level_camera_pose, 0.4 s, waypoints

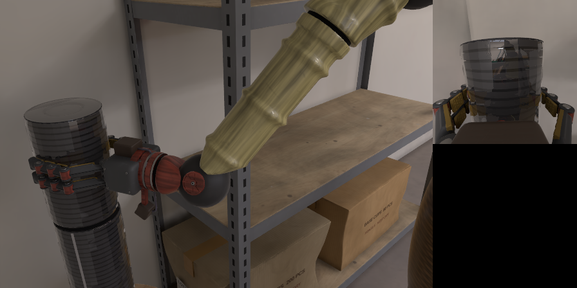R -287 294 602, -93 -1 38, 38 1 93, 121. Camera 566, -2 43 90, 100 4 0
R428573400407499538538501593121

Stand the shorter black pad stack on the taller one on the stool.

R428575401407499538538501593112
